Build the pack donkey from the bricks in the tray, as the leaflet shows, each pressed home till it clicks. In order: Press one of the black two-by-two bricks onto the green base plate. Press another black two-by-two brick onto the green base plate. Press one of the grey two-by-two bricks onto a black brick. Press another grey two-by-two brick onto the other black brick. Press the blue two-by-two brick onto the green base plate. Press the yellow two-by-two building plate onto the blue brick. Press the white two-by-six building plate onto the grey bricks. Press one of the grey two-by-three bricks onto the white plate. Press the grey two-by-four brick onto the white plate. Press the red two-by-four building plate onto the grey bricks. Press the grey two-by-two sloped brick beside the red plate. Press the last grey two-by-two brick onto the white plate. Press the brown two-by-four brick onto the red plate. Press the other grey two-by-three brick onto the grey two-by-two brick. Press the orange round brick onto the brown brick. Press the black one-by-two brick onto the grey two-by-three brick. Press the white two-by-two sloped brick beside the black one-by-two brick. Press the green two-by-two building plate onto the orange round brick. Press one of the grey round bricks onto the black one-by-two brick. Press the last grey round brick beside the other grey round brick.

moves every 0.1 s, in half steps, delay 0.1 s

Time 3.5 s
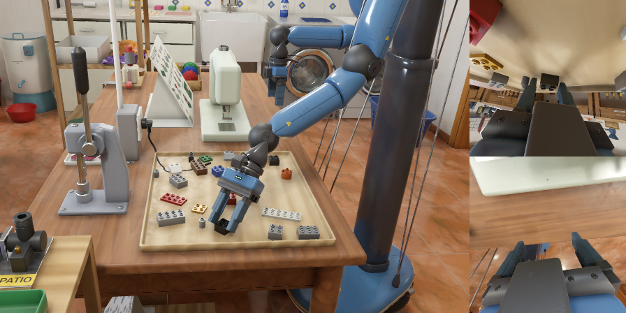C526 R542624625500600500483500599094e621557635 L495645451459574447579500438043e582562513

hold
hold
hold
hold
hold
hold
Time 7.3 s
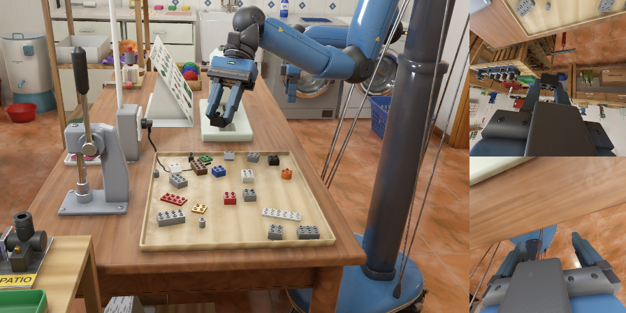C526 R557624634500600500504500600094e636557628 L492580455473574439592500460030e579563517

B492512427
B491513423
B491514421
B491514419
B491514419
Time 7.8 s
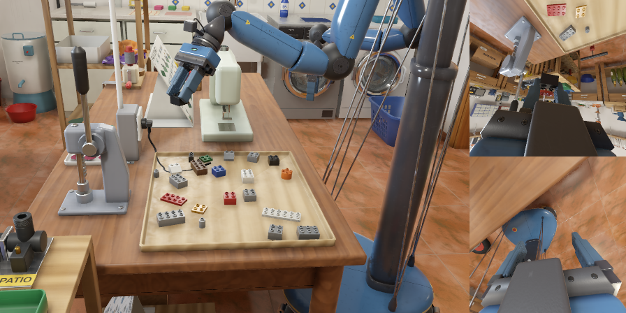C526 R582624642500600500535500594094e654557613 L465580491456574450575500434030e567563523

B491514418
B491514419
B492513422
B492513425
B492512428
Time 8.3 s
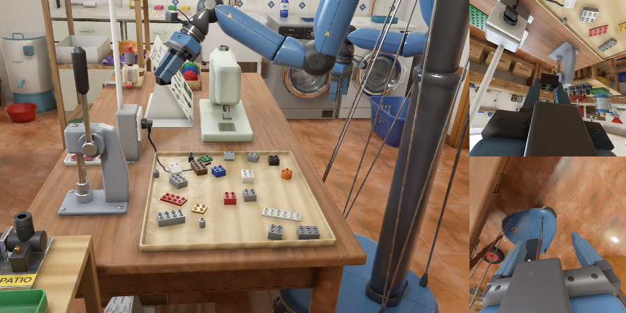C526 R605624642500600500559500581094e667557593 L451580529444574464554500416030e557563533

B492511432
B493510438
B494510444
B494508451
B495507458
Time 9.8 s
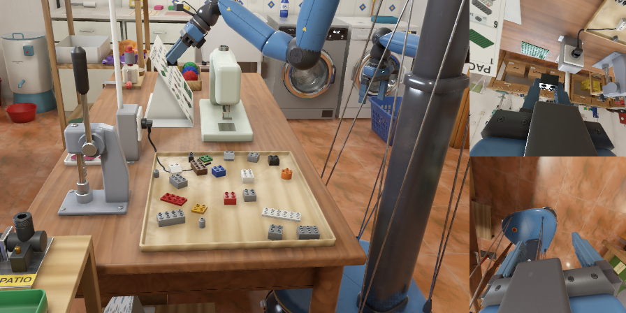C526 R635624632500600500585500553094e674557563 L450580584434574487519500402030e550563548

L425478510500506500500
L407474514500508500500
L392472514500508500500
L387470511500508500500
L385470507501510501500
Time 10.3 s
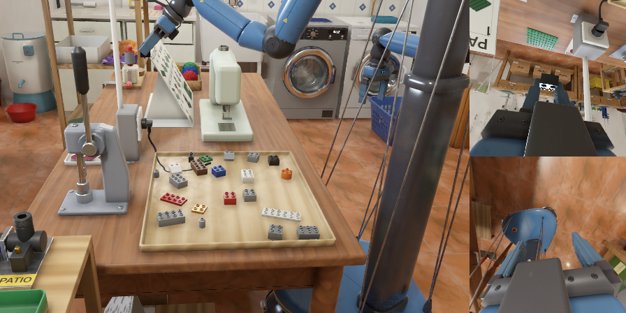C526 R634624632500600500585500553094e674557563 L426574587434575491513500401030e533557555

L384472505501510501500
L383474504500510500500
L385476504500510500500
L394478501501510501500
L404482500501508501500
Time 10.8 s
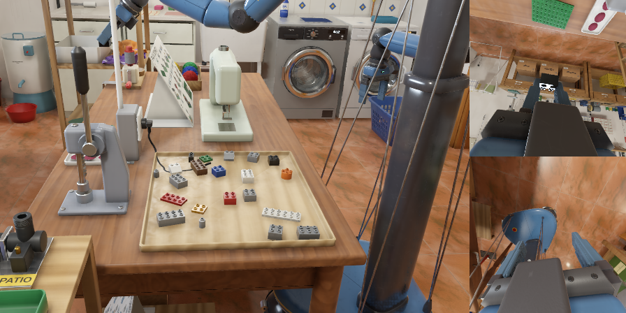C526 R635624632500600500585500553094e674557563 L394567588434575497504500400030e508541561

L428486498501506501500
L455490497501504501500
L480494500
L496496501
hold
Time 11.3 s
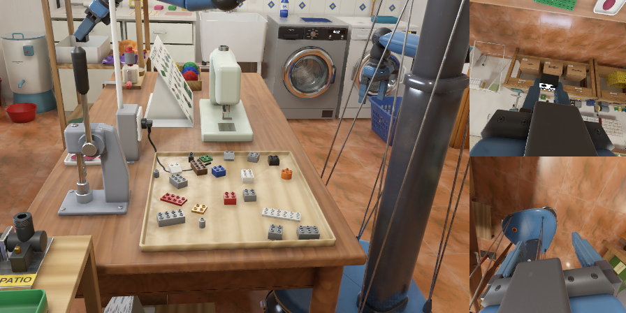C526 R634624632500600500585500553094e674557563 L380565588433575500500501400030e494526562

hold
hold
hold
R500502500 L500502500
R500508500e500508500 L500508500e500506500
R500516500e500518500 L500514500e500516500
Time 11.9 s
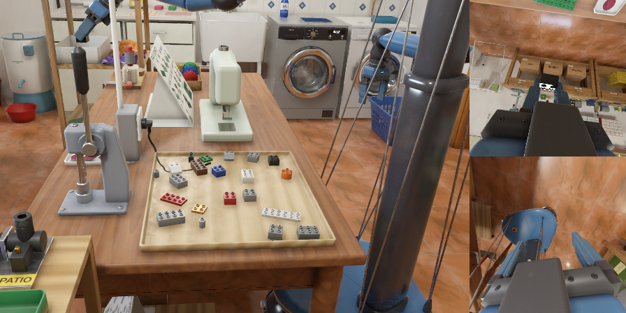C526 R634624632500600500585500553094e674557563 L380565588433574500500501400030e494526562

R500524500e500526500 L500524500e500526500
R500530500e500534500 L500530500e500534500
R500538500e500540500 L500538500e500540500
R500546500e500542500 L500546500e500542500
R501552499e500542500 L500552500e500542500
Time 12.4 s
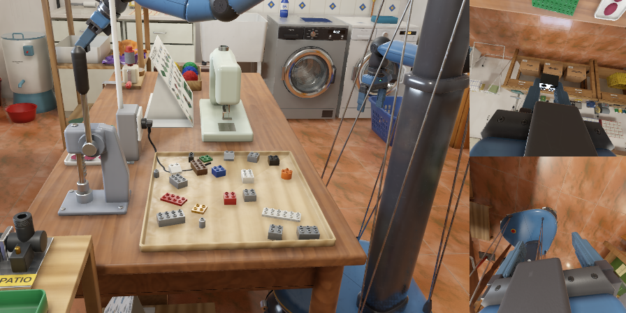C526 R634633632500600500585500553094e674565564 L380574588433574500500501400030e494534562

R501550499e500542500 L500550500e500542500
R500542500e500542500 L501542499e500542500
R500538500e500540500 L501538499e500542500
R500540500e500540500 L500540500e500540500
R500542500e500540500 L500542500e500540500
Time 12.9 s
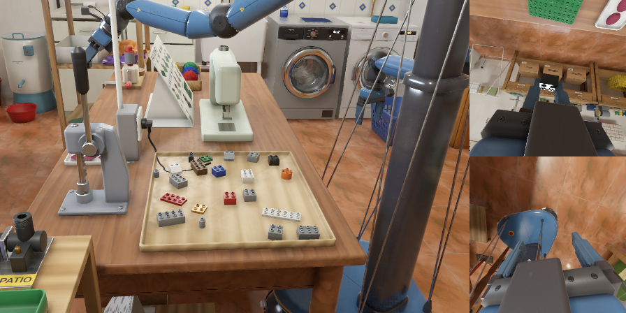C526 R634645632500600500585500553094e674577564 L380585588433574500500501400030e494545562

R500538500e500540500 L500538500e500540500
R500536500e500540500 L500536500e500540500
R500540500e500540500 L500538500e500540500
R500540500e500540500 L500540500e500540500
R500538500e500540500 L500538500e500540500
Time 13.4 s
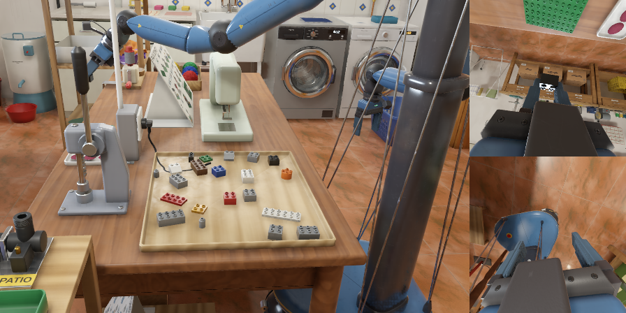C526 R634657632500600500585500553094e674588564 L380598588433574500500501400030e494556562

R500540500e500540500 L500540500e500542500
R500540500e500542500 L500540500e500542500
R500540500e500542500 L501540499e500542500
R500542500e500540500 L501540499e500542500
R500540500e500540500 L500540500e500540500
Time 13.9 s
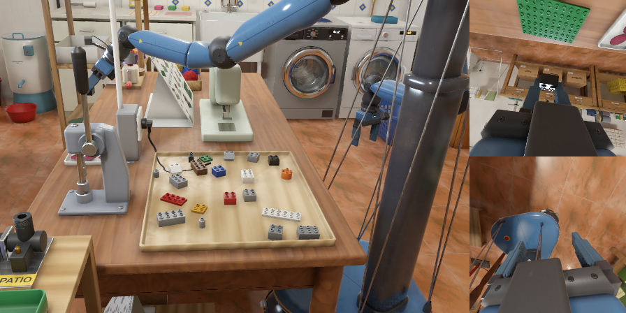C526 R634668632500600500585500553094e674599564 L380609588433574500500501400030e494568562

R500538500e500540500 L500540500e500540500
R500540500e500540500 L500540500e500540500
R501540499e500540500 L501540501e500540500
R501538499e499540499 L500538500e500540500
R500538500e500540500 L500538500e500542500
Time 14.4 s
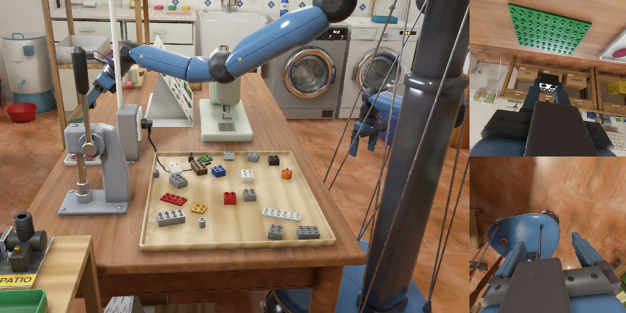C526 R634679632500600500585500553094e674610564 L380620588433574500500501400030e494579562

R500540500e500542500 L500538500e500542500
R501542501e500542500 L500540500e500542500
R501540501e500542500 L500540500e500542500
R500538500e500542500 L501538499e500542500
R500534500e501540499 L501534499e500542500
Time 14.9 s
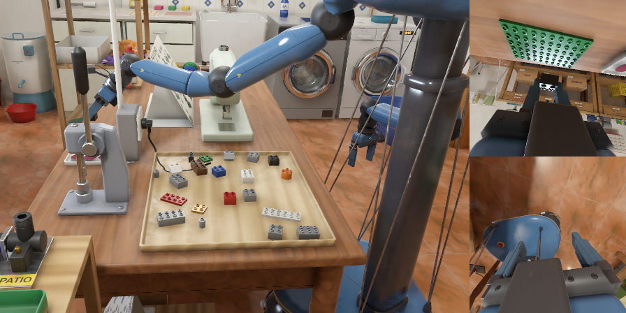C526 R635689632500600500585500553094e674622563 L380630588433574500500501400030e494590562

R500526500e501536499 L500526500e500536500
R500518500e500524500 L500516500e499522501
Re500510500 L500508500e500510500
hold
hold
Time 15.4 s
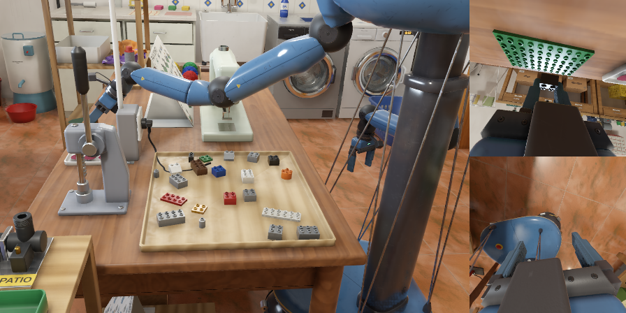C526 R634696632500600500585500553094e674629563 L380636588433574500500500400030e494598562

hold
L501500501497502500500
L501502501
L501506501
L500514500
L500524500
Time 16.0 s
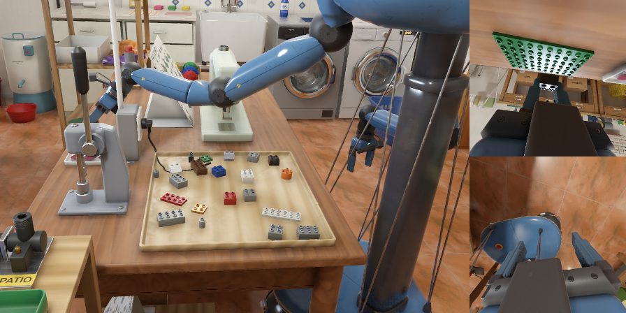C526 R635696632500600500585500553094e674629563 L380637588433574500499499400030e494598562

L500530500
L500526500
L500518500
L501512499
L501510499
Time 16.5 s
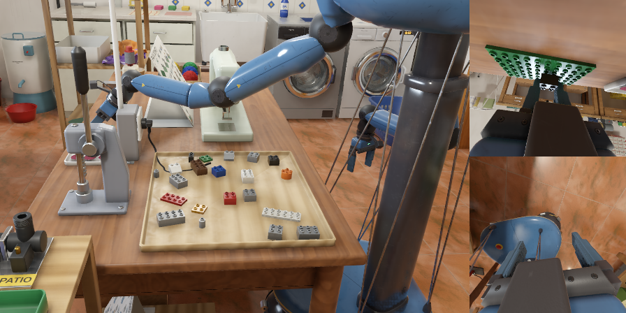C526 R634696632500600500585500553094e674629563 L380643588433574500499499400030e494598562

L500508500
hold
hold
L500502500501500499500
L500498500
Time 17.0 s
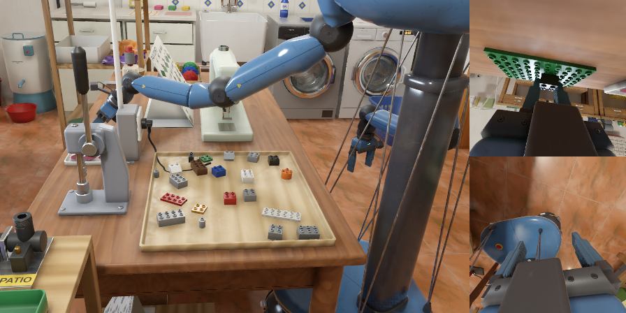C526 R635696632500600500585500553094e674629563 L380644588433574500499499400030e494598562

L500500500
L500504500
L501512499
L501520499
L501526499500500497500
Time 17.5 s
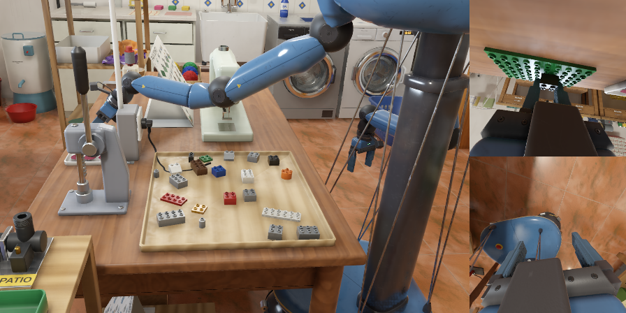C526 R635696632500600500585500553094e674629563 L380644588433574500499500400030e494598562

L500530500
hold
R497500500 L501526499
hold
hold
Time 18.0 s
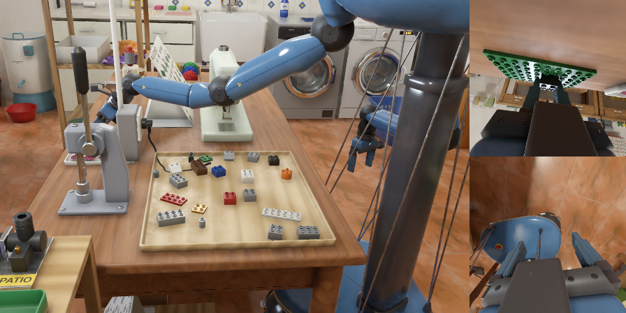C526 R635696632500600500585500553094e674629563 L380645588432574501499500400030e494597562

L501510499
L501496499
L500480500
L500464500
L503458500
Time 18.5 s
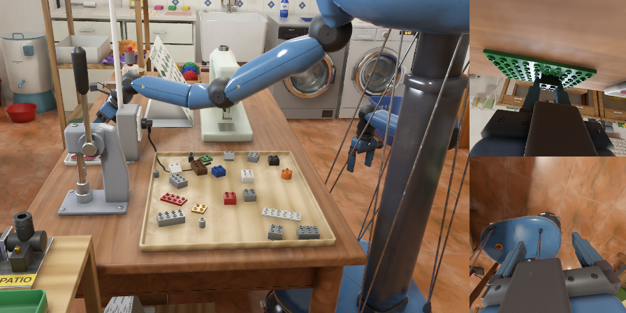C526 R634696632500600500585500553094e674629563 L380644588434575500499500400030e494598562

L503466500
L500482500
hold
hold
L500498500
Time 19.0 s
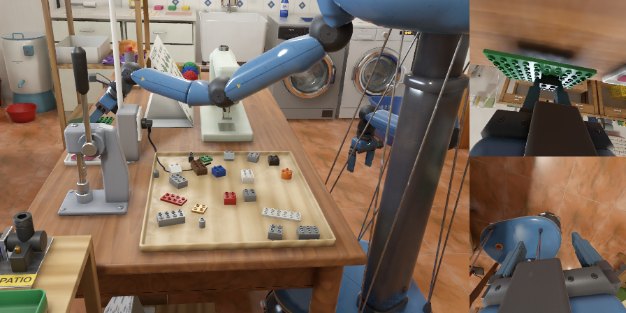C526 R634696632500600500585500553094e674629563 L380637588434575500499500400030e494598562

hold
hold
L500498500
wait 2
L501498501
R500498500 L501496501
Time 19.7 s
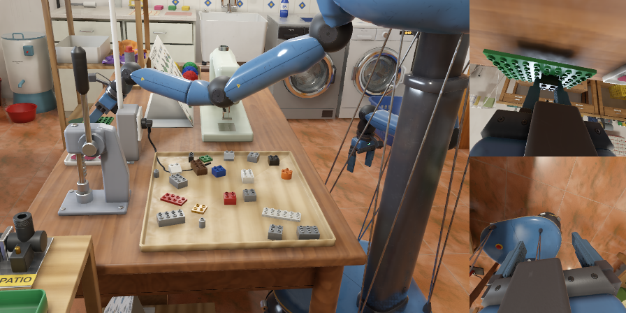C526 R634696632500600500585500553094e674629563 L380637588434575500499500400030e494598562

R500492500e500492500 L500492500e500492500
R500484500e500482500 L500484500e500482500
R500476500e500474500 L500474500e500474500
R501468499e500468500 L501466499e500468500
R501460499e500462500 L500458500e500462500
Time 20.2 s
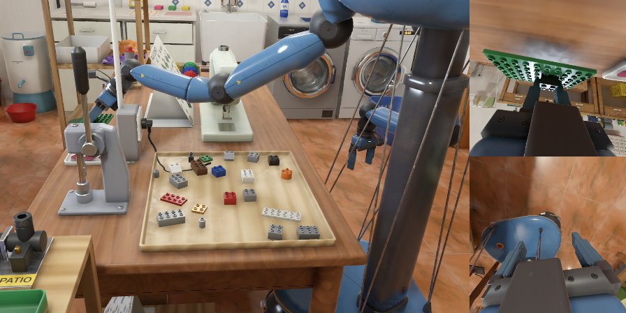C526 R634692632500600500585500553094e674626563 L380633589434575500499500400030e494594562

R500454500e500460500 L500452500e499458501
R500450500e500460500 L500450500e499458501
R500452500e500460500 L500452500e500460500
R500458500e500460500 L501458499e500460500
R500462500e500460500 L501460499e500460500
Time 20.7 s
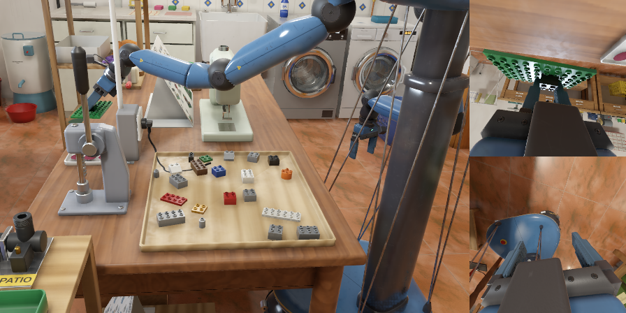C526 R634680632500600500585500553094e674615563 L380621589434575500499500400030e494583562

R500460500e500460500 L500460500e500460500
R500462500e500460500 L501462501e500460500
R500460500e500458500 L501460501e500458500
R500458500e500458500 L500456500e500458500
R501458501e500460500 L500458500e500458500
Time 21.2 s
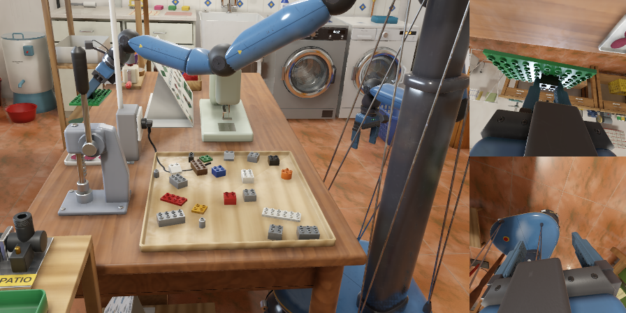C526 R634669632500600500585500553094e674604563 L380610589434575500499500400030e494572562

R500458500e500460500 L501456499e500460500
R500460500e500458500 L501458499e500460500
R501458499e500458500 L500458500e500458500
R501458499e500458500 L500460500e500458500
R500458500e500458500 L500456500e500458500
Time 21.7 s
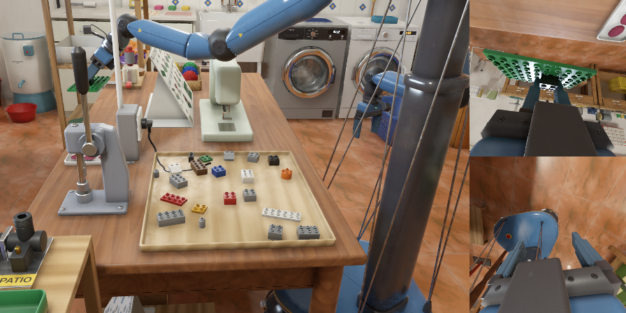C526 R634658632500600500585500553094e674592563 L380599588434575500499500400030e494561562

R500460500e500458500 L500458500e500458500
R500460500e500458500 L500458500e500458500
R500458500e500458500 L501458499e500458500
R500458500e500458500 L501456499e500458500
R500456500e500458500 L500456500e500458500
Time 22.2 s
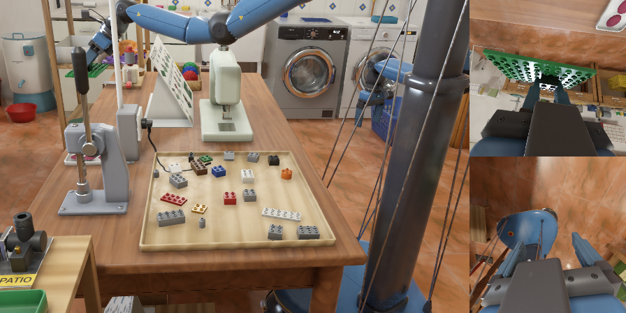C526 R634646632500600500585500553094e674581563 L380587589434575500499500400030e494549562

R500458500e500460500 L500458500e500458500
R500458500e500460500 L501458501e500458500
R500460500e500458500 L501458501e500458500
R501458501e500458500 L500456500e500458500
R503458500e499458499 L501458499e500458500
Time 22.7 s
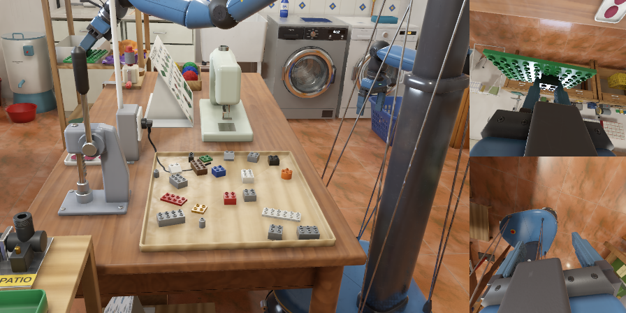C526 R634635632500600500585500553094e674569563 L380576589434575500499500400030e494538562

R501460499e500458500 L501460499e500458500
R500466500e500458500 L500464500e500458500
R500472500e500462500 L500472500e500462500
R500480500e500474500 L500480500e500474500
R500490500 L500490500
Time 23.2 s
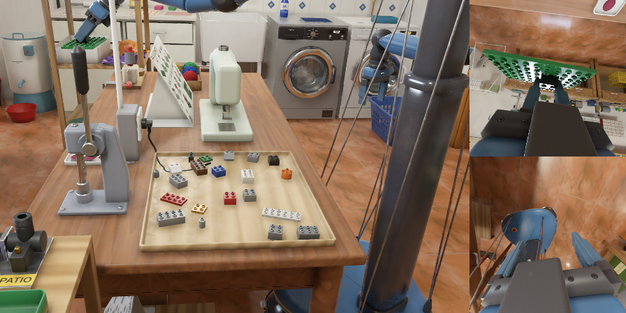C526 R635624632500600500585500553094e674558563 L380565589434575500499500400030e494526562

R500496500
hold
hold
hold
L524494501500496500500
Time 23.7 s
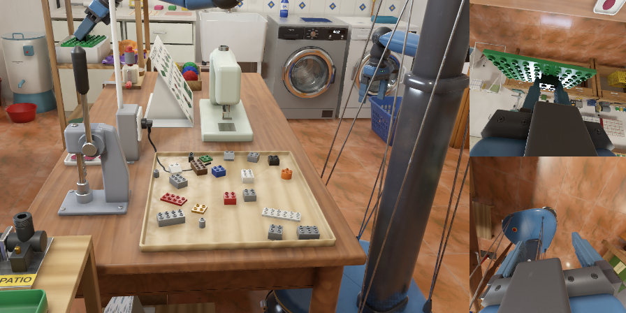C526 R634623632500600500585500553094e674557563 L380565589434575500499500400030e494525562

L548490503500494500500
L574490503500492500500
L592486504500488500500
L607486503500486500500
L616486500500486500500
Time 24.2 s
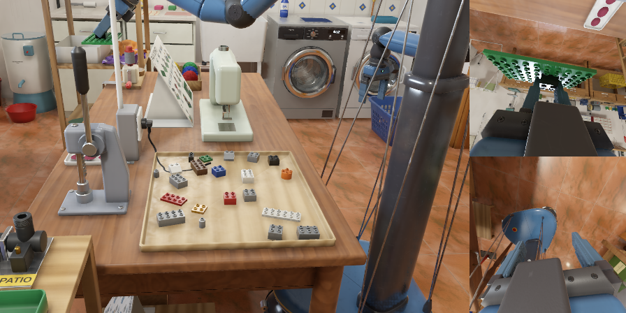C526 R634623632500600500585500553094e674557563 L397562589434575496507501400030e505538562

L619490495500484500500
L617492488499484499500
L616496478499484499500
L615500468499482499500
L615502459499480499500
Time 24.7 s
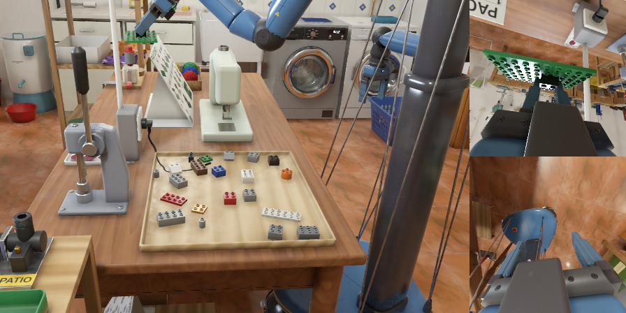C526 R634623632500600500585500553094e674557563 L429560586435574487521501402030e526553559

L610504452500480500500
L608508444500480500500
L603512439499480499500
L602512435499480499500
L602512435499480499500
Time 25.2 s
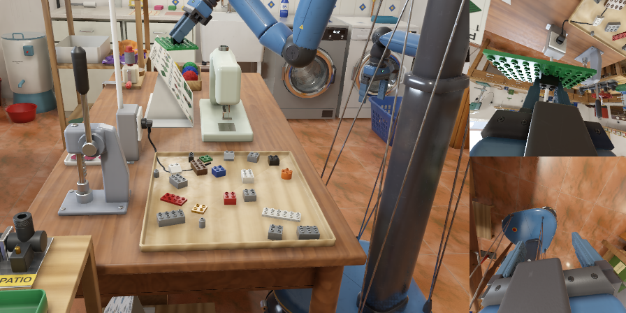C526 R635623632500600500585500553094e674557563 L458561571438574475538501408030e547562549

L602514435499482499500
L603518437499482499500
L603524445500486500500
L603530454500492500500
L600540468499500499500
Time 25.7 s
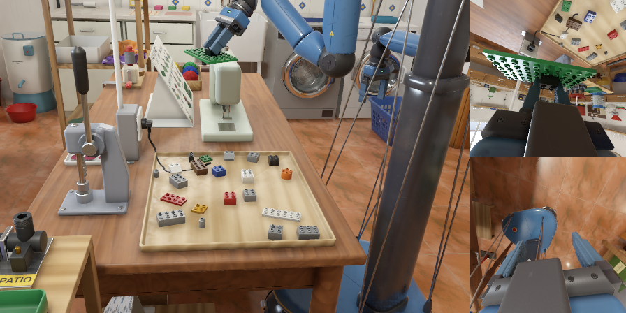C526 R635623632500600500585500553094e674557563 L486567555442574467551501414030e570564533

L598552482499506499500
L592560493500512500500
L588564503500518500500
L581566510500522497500
L575566516500522497500
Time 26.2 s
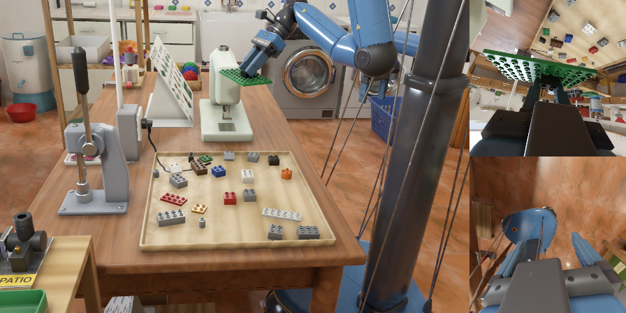C526 R635623632500600500585500553094e674557563 L512581552439574472542500409030e586555503

L569564516501520499500
L566562516501520499500
L565562517500520497500
L565568523499520499500
L559574534500518500500
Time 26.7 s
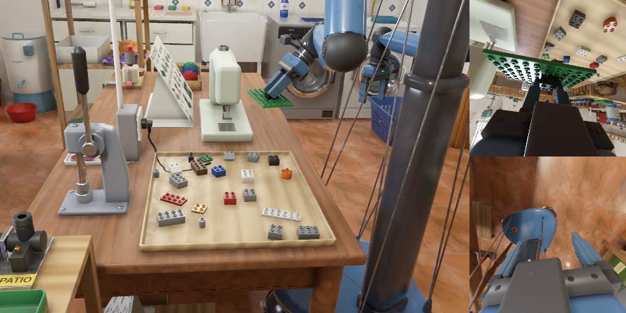C526 R634623632500600500585500553094e674557563 L530598557435574485524500403030e562548486

L549574547500516500500
L537574554499512499500
L525570559499508499500
L515566561501506499500
L510564561501506499500
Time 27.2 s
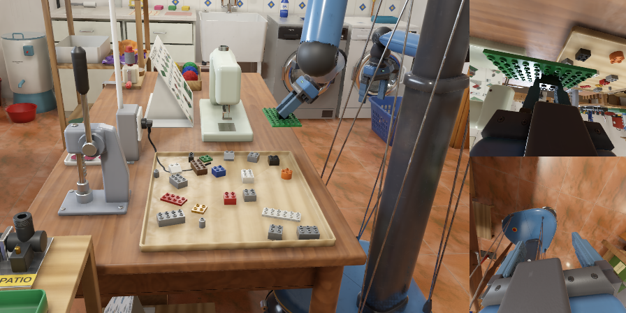C526 R635623632500600500585500553094e674557563 L540618570433574492512500401030e550556501

L504564555500506500500
L501564541
L500560528
L499548516
L499532504501502499500
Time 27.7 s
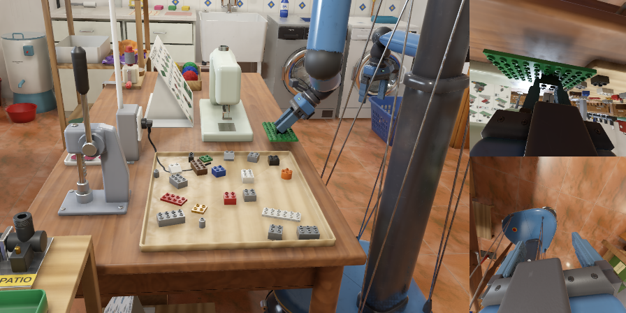C526 R635623632500600500585500553094e674557563 L541636582432573493509500400030e557561515

L500514500
hold
hold
hold
L499514501
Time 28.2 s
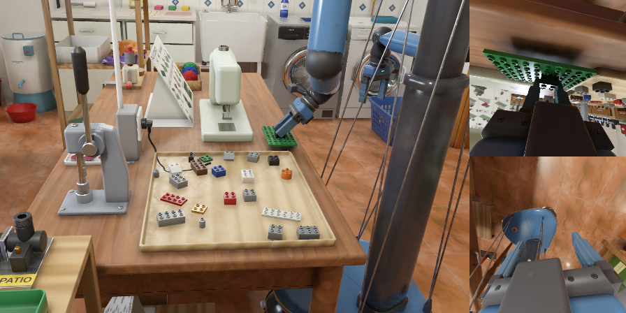C526 R635623632500600500585500553094e674557563 L541639582433574495508500400030e558562516

L499528501
L500528500
L500518500
L500514500
L500510500
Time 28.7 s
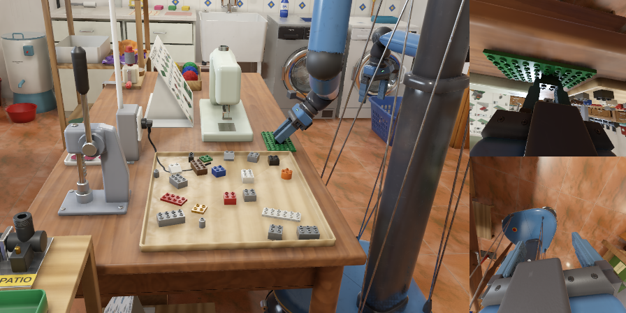C526 R635623632500600500585500553094e674557563 L541644582433574494508500400030e559562519

L500506500
hold
hold
L500502500
L500500500500500500510
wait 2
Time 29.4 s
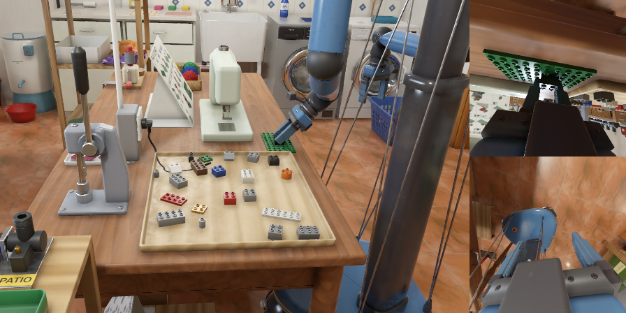C526 R635623632500600500585500553094e674557563 L541645582433574494508500400031e559562519

hold
L501496499500500500503
L501476499
L500456500
L500452500
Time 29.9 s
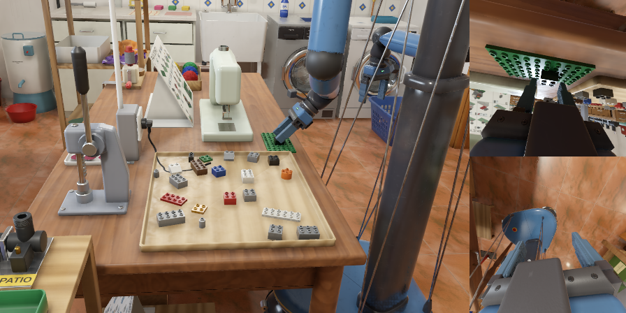C526 R635623632500600500585500553094e674557563 L541642582433574494508500400043e559562518

L499458499
L499476499
L499492501
hold
hold
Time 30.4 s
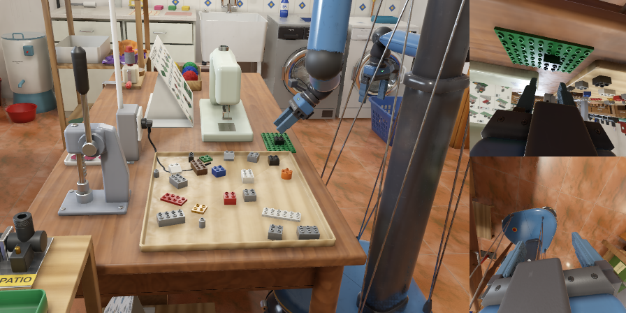C526 R635623632500600500585500553094e674557563 L541635582433574494508500400043e558561515

hold
hold
hold
L501500499
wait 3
B498499504
B492495517
L500500500 B483490535
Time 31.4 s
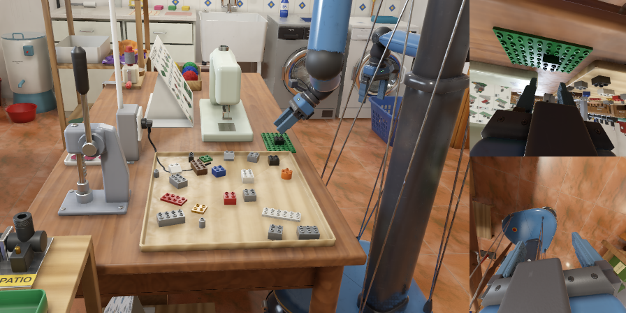C526 R634623632500600500584500554094e675557563 L541635581433574494509500400043e558561514

B476486549
B472483558
B470482561
B472484558
B478487548
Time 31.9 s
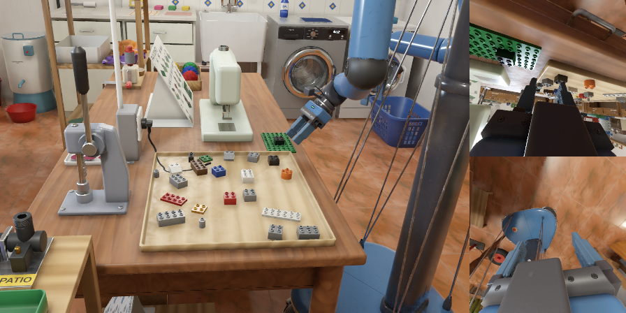C526 R633623626500600500572500570094e685557567 L551635557435574481529500404043e579561497

B485491533
B493496515
hold
hold
hold
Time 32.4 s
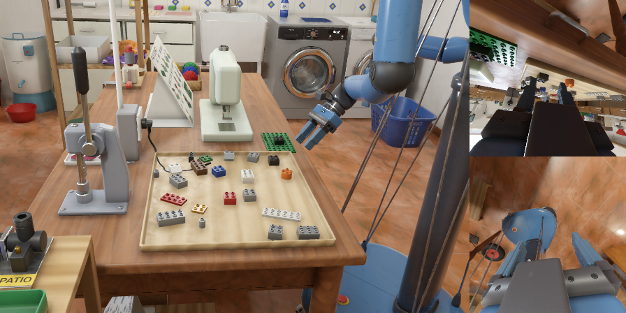C526 R632623624500600500566500575094e690557570 L556635549437574475537500407043e592561489

hold
hold
hold
hold
hold
